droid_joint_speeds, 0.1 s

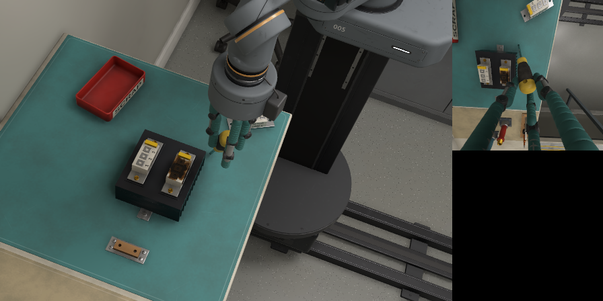R joints 31 -18 17 120 -10 47 -74, 505 -141 1012, 5 1 -100, -74 67 -3, 40. Torso joints 813. Base. Camera 1114 -61 1915, -55 -7 -83, -33 93 14

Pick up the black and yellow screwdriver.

[0.48, -0.23, -0.66, 0.67, 0.94, -0.57, -0.72, 0.70, 0.000, 0.000, 0.000, 0.00]
